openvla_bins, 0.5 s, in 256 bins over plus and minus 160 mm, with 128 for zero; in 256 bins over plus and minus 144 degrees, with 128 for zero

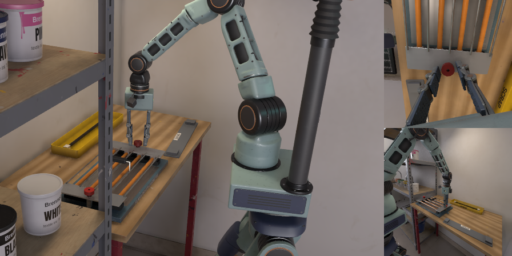R -190 39 1719, -7 92 40, -100 -5 -7, 39. Base. Camera 795, 7 -92 -39

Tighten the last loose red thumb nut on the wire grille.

128 128 128 131 92 113 0 128 128 128
